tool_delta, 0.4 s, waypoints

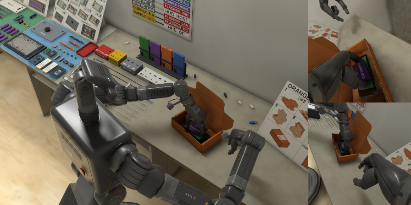R 280 1366 1000, -25 97 3, 11 0 99, 22, tips 15 21 124, 15 72 125, 6 44 74, -10 40 66, -21 39 60. L 152 1477 1199, 1 100 -1, -74 2 67, 70, tips 15 -3 124, 24 -87 125, 6 -88 125, -10 -43 56, -22 -42 51. Base. Camera 2299, -2 73 68, 100 3 0

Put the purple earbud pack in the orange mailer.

R500500500500500500499t500500500i500500500m500500500r500500499l500500500 L500500501500500500515t500507500i500491500m500491500r500501503l500501501 B500500500
